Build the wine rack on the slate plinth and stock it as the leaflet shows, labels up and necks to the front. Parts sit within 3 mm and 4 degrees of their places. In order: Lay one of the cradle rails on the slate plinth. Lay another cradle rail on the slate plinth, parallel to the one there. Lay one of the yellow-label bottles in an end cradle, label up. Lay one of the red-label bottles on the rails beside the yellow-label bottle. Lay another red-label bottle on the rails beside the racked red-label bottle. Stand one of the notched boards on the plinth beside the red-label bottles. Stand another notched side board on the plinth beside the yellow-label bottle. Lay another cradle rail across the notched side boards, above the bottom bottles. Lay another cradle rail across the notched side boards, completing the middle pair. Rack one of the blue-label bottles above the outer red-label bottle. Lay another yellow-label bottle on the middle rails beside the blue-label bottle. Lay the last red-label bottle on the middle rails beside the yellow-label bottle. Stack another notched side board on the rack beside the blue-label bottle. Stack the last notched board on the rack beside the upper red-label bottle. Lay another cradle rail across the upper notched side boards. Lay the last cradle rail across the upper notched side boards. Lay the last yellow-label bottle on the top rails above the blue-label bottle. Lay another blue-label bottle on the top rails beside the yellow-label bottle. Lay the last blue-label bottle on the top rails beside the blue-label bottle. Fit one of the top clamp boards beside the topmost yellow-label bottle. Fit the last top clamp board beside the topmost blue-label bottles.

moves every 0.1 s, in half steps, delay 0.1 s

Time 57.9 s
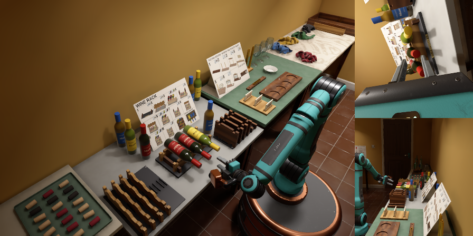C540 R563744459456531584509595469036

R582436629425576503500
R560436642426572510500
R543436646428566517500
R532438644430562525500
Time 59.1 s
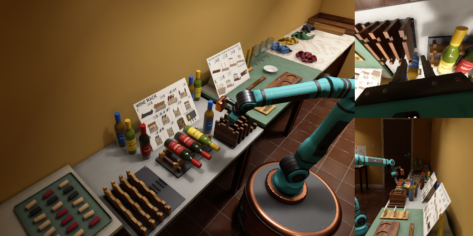C540 R581731515482593533437515424036

R506562556490512528500
R504540531
hold
hold
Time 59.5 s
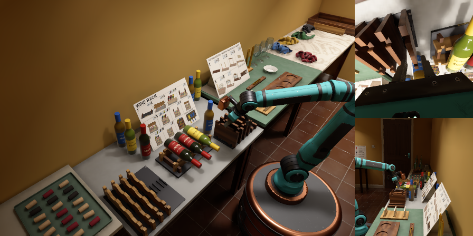C540 R582740523472592529430501428036

R501500501
hold
hold
R501516499
R501534499
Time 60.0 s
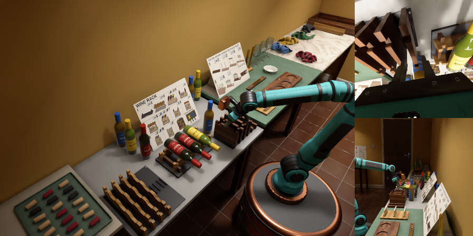C540 R582740524471591529430500428036

R503554497
R501562499
R503556497
R501542499499500501464
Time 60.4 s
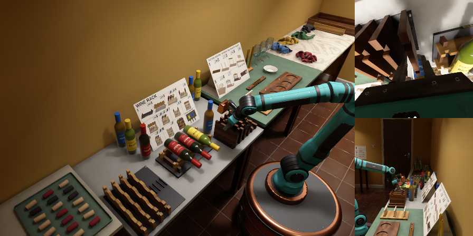C540 R582748524471591529430500428036

R501524499
hold
R501506499500500500500
R501502499
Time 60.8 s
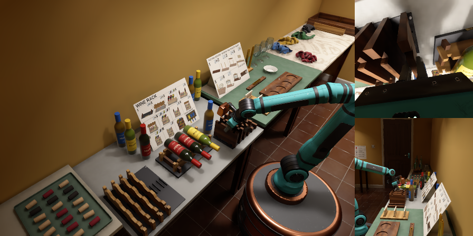C540 R582752524470591529430500428014

R501484499
R501460499
R501424499
R499398496
R486390480
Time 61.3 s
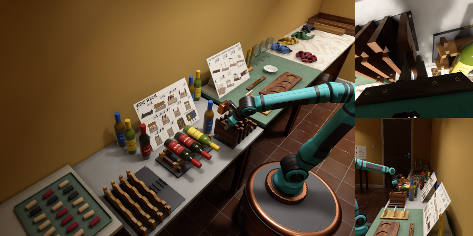C540 R582746524471591529430500428014

R468398459
R442404431
R419406408
R402408394
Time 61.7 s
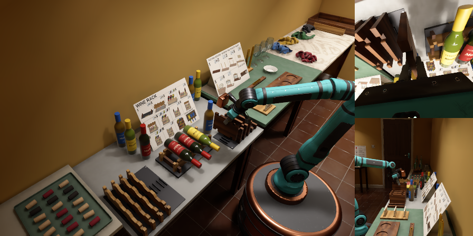C540 R577731518471591529430500428014

R394410388
R387416387
R381422387
R371432391
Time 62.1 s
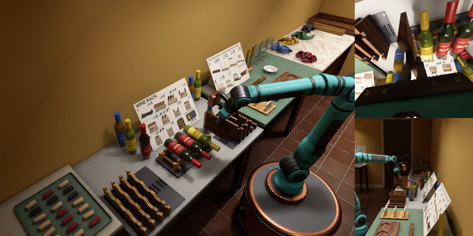C540 R561718502471591529430500428014

R364442398
R353458409
R345474419
R338492432
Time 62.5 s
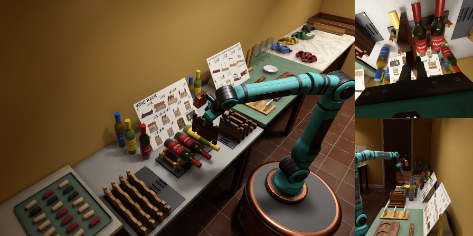C540 R538710486471591529430500428014

R334506442
R335524449
R341544454
R366570463
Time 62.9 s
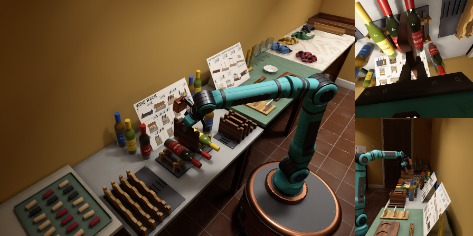C540 R516711479471591529430500428014

R396590470
R434592481
R465578490
R486552494
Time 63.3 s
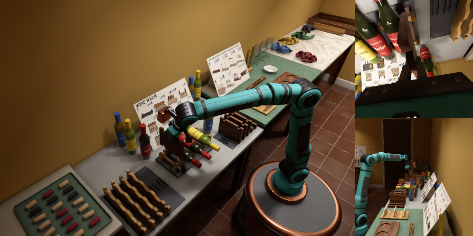C540 R500726474471591529430500428014

hold
hold
hold
R503498500
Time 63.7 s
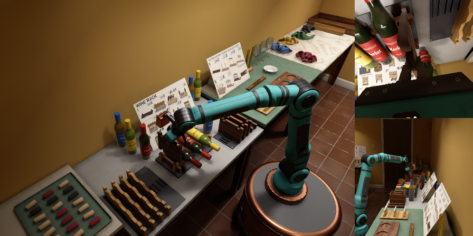C540 R499729474471591529430500428014

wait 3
R504496501
hold
R504494501
hold
hold
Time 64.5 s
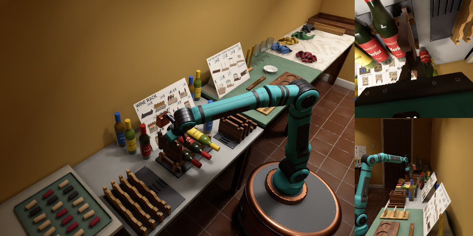C540 R499729474471591529430500428014

R503504500
R501512501500498500500
R501520501
R501524501
R503530500
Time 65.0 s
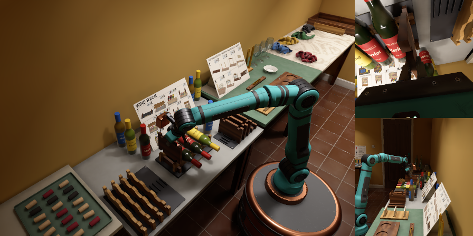C540 R499731474471591528431500428014

R504534499
R504536499
R503534500
R503524500
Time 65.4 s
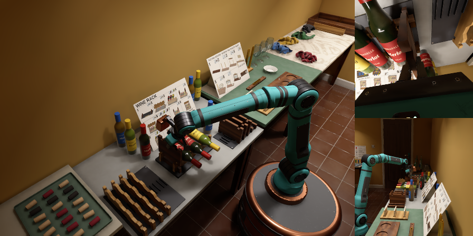C540 R499736474470591528431500428014

hold
hold
hold
hold
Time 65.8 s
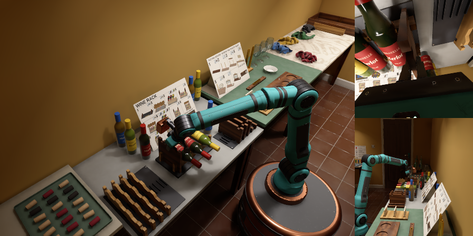C540 R499739474470591528431500428014

R503500500500500500512
hold
hold
hold
R503484500
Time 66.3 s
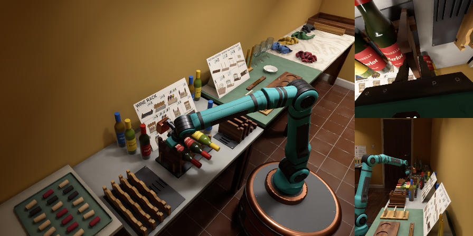C540 R499740474470591528431500428026

R503464500
R510436504
R522408512
R549398528
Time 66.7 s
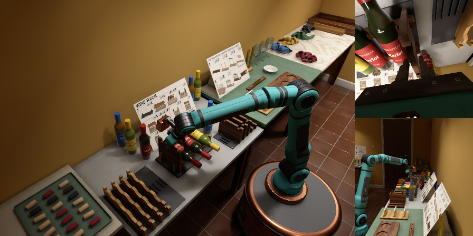C540 R499735474470591528431500428026

R582400548499498501500
R613420569499498501510
R635444584
R646468590499500501500
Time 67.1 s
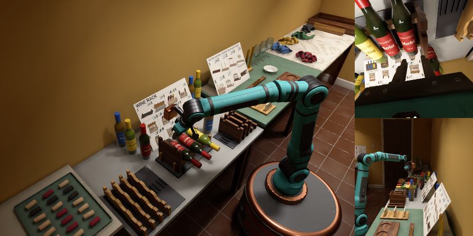C540 R510721481469591528431499427036

R650490592
R651510594
R651526594
R651538594
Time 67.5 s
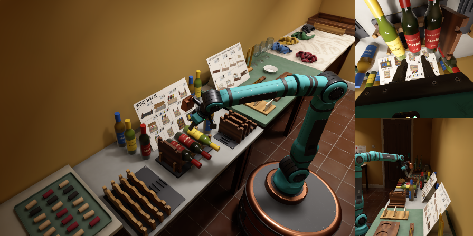C540 R535720497469591527432498427036

R650544592
R650546592
R648548594501502499500
R648548594
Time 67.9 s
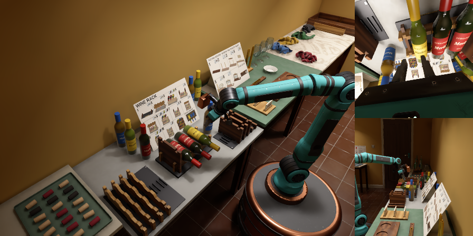C540 R554726509469591527432498427036

R649548594503502497500
R646548590
R641548587
R621544575
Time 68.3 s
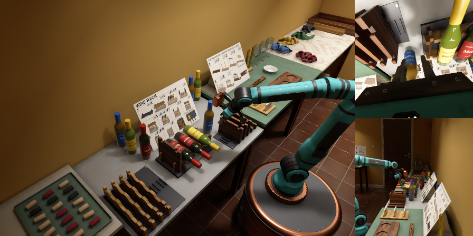C540 R575734523470591528431499428036

R595538559
R564526541
R536516521
R517506509
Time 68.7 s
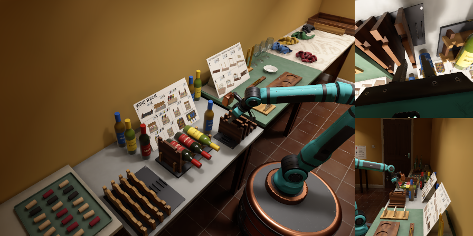C540 R589740532470591528431499428036

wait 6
R500500497
hold
hold
hold
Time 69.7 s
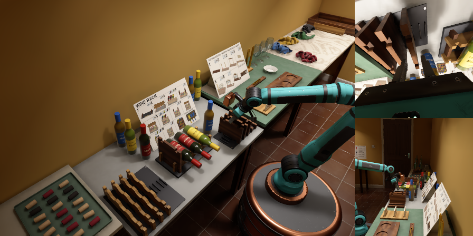C540 R590740533470591528431500428036

hold
R501516499
R501534499
R501554499500502500500
R501562499
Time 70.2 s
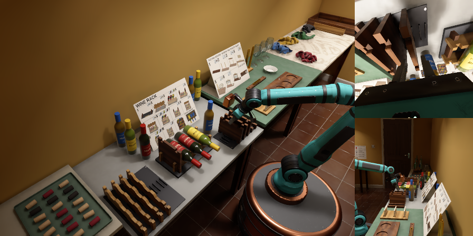C540 R590744533470591528431500428036

R500556497
R501542499500500500464
R501524499
hold
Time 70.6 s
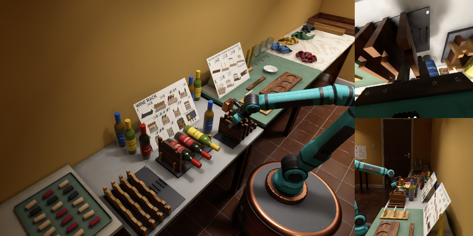C540 R590751532471591528430500428014

hold
R501504499
R501486499
R501462499
R500422497
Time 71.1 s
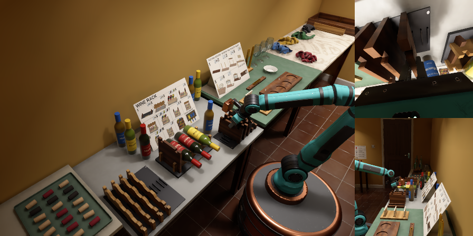C540 R590750533471591528430500428014

R499384493
R488362476
R472358457
R446366436
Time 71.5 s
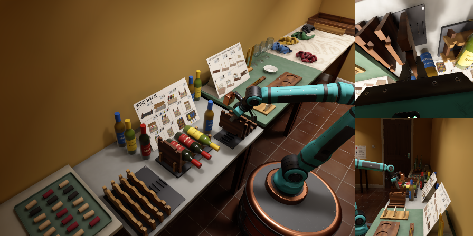C540 R589736531471591528430500428014

R421380424500498500500
R388404428
R362430441
R344466467
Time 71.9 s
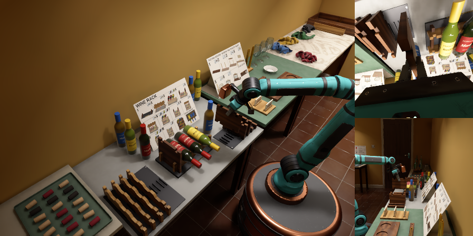C540 R578718521471591528431500428014

R338500489500502500500
R350538508
R372566517
R409574518
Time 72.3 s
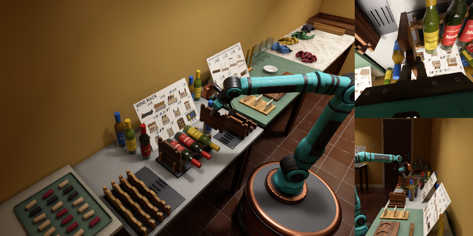C540 R552720520472592528430501428014

R443566513
R473544507
hold
hold
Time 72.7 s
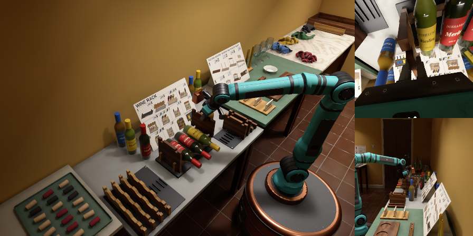C540 R545728521471591529430500428014

R503502500
hold
hold
hold
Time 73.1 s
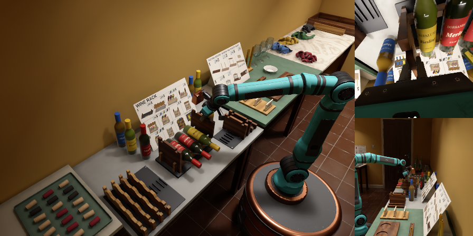C540 R545729521471591529430500428014

hold
R503496500
R504496501
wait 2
R504504501
R504510501
R503518503
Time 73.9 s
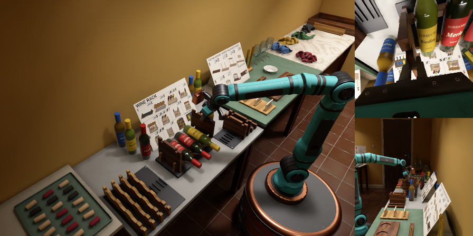C540 R545729522471591529430500428014

R503524500
R503528500
R503532500
R503534500
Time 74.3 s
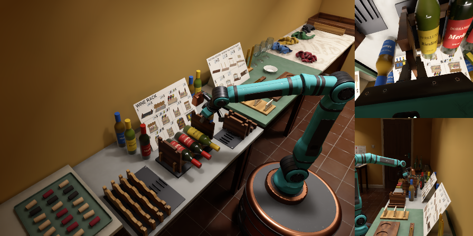C540 R545733522471591529430500428014

R503534500
R503524500500500500500
R503512500
hold
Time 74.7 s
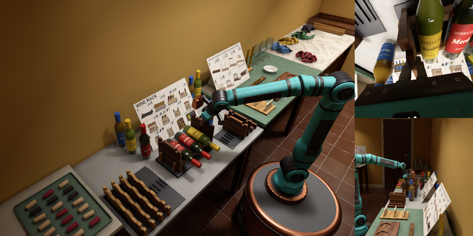C540 R545738522470591528431500428014

hold
hold
R503500500500500500512
hold
hold
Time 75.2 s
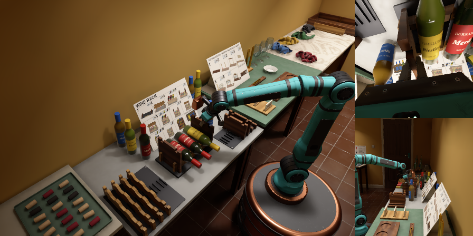C540 R545739522470591528431500428022

R503498500
R503486500
R503464500
R497436491
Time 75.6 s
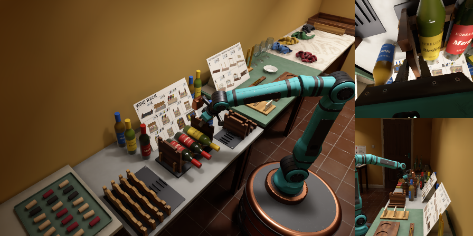C540 R545739522471591528431500428026

R486408477
R464398451
R439404420
R417422391499500499510
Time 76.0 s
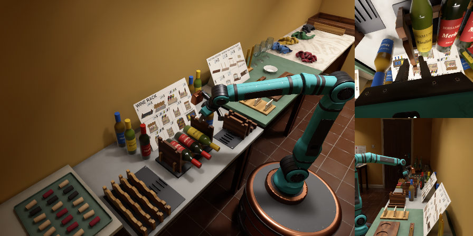C540 R541725517470591528431500428026

R402442372
R393462361497498500500
R392476357497498500500
R392492354
